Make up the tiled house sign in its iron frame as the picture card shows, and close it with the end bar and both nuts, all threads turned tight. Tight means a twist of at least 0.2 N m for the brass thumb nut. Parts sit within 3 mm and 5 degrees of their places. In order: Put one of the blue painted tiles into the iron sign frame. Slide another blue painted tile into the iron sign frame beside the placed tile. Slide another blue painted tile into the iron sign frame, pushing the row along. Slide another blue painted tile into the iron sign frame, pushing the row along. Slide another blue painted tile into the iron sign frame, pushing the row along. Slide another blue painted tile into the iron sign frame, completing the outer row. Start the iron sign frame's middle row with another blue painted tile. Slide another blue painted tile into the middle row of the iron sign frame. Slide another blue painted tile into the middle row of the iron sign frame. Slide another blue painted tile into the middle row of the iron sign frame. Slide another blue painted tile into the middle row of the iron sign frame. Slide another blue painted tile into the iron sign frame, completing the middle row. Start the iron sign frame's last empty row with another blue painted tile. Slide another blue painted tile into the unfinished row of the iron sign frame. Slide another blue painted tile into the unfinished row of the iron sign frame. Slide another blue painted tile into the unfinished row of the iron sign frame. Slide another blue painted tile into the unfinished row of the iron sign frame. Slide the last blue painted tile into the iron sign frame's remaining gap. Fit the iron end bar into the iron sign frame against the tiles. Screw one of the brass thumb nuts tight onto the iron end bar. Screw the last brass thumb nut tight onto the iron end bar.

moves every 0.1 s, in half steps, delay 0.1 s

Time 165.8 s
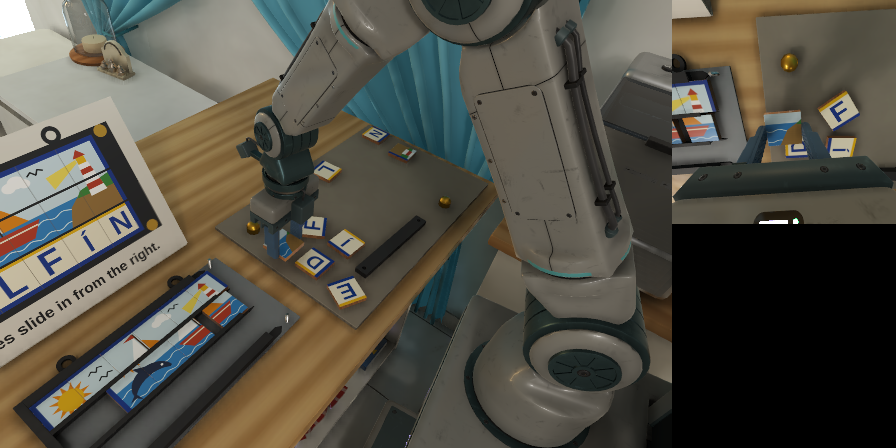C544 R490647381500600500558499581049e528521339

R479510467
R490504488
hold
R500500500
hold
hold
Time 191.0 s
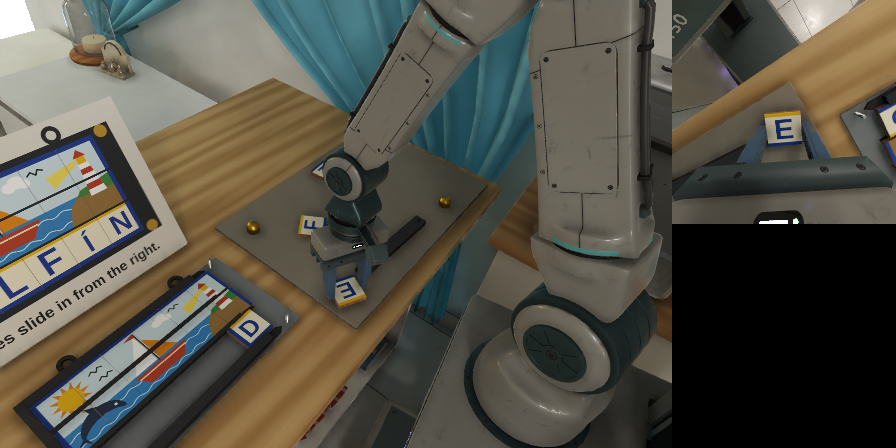C544 R518652366505599491411500455049e548515351

R496470500500504500500
R490476500500514500500
R486480498500526500500
R484486497500542500500
R482490497500558500500
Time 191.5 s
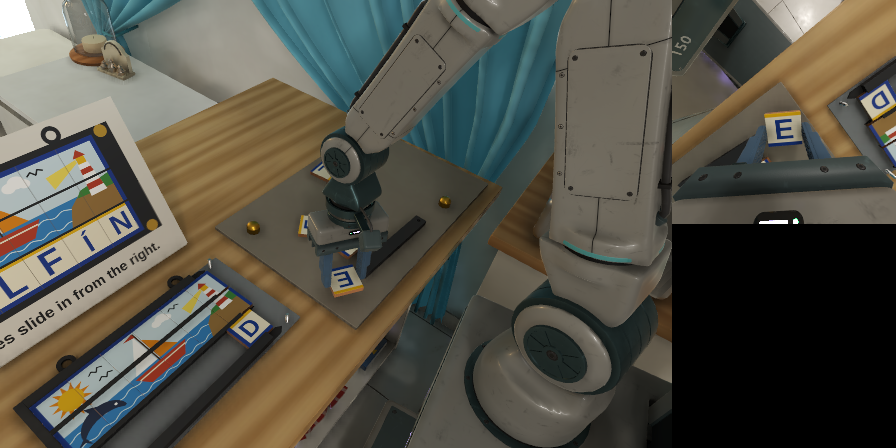C544 R516645366504599490405500467049e553512346

R478492499500572500500
R476494499500582502500
R476496499500588502500
R478498497500590500500
R478500499500590500500
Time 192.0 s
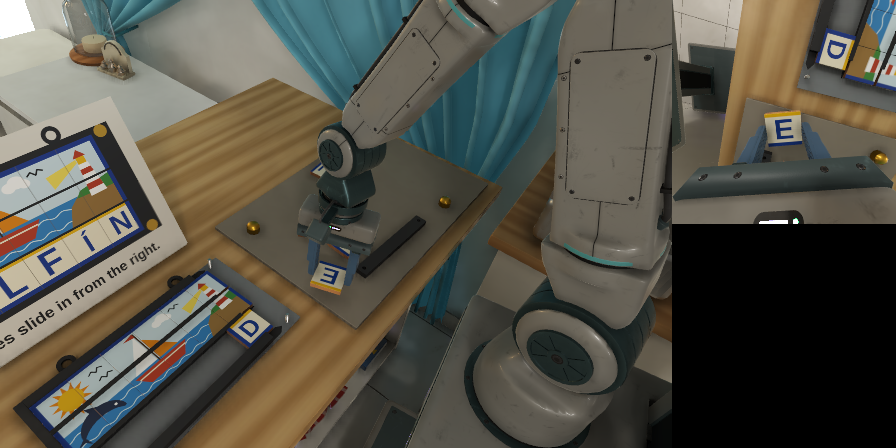C544 R510643365495599491410500544049e552512342

R478500499500590500500
R478502499500592502500
R478502499500592502500
R478504501500590500500
R480506501498590500500
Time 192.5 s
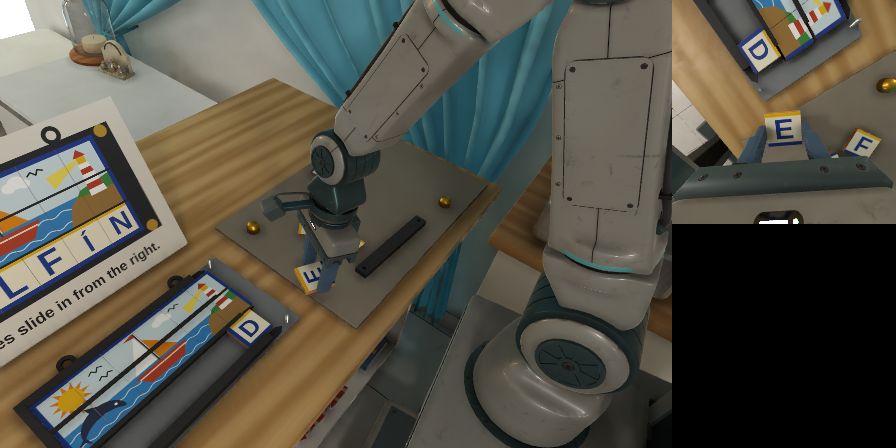C544 R505644365490599497464500593049e549512339

R480508501500590500500e469506473
R482508499500588500500
R480508499500578500500
R482510499500566502500
R484510499500550502500
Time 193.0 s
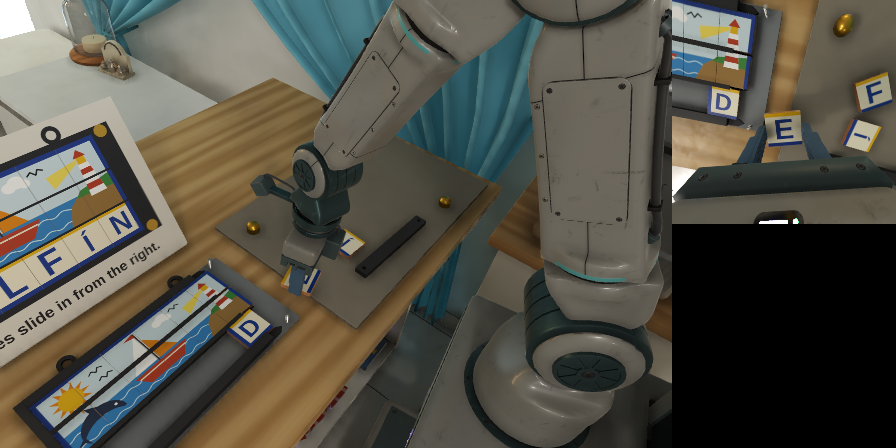C544 R499646366491599504543500590049e540514332

R484510499500536500500
R484510499500520500500
R486510500500508500500
R492506498
hold
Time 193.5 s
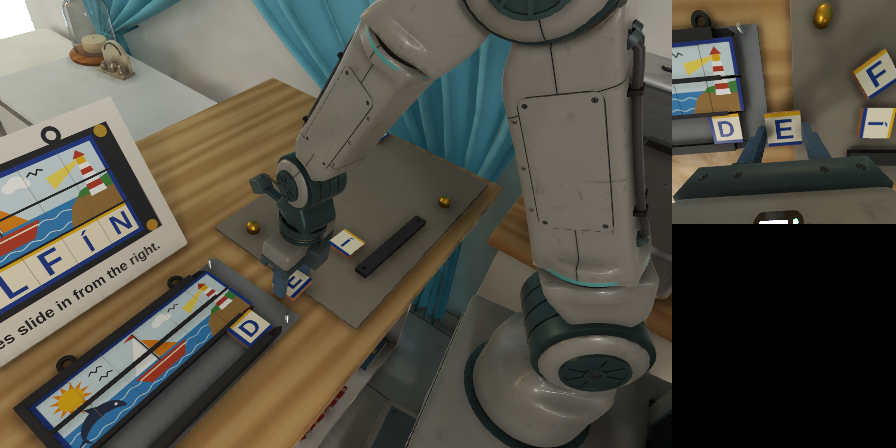C544 R495649365492599506558500581049e535516330

R500500500
hold
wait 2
R496508494
R490516486
R485524476
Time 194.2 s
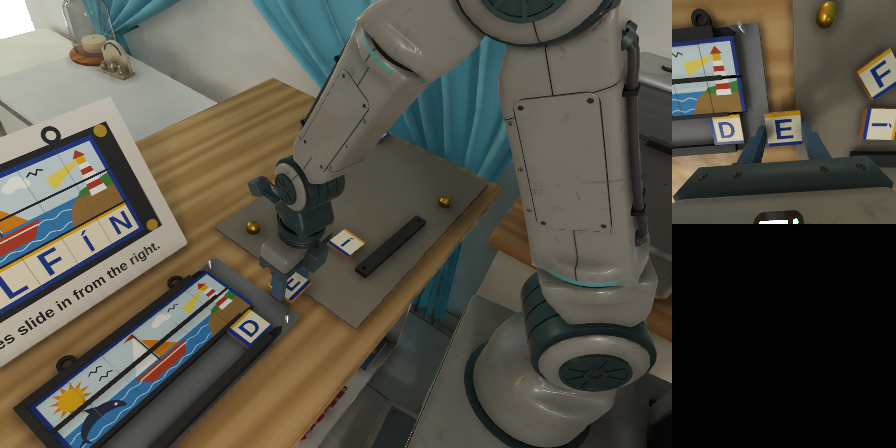C544 R495650364491599506558500581049e534516331

R481526471
R479518469
R477508467500502500500
R473502463
R469502459500500500510
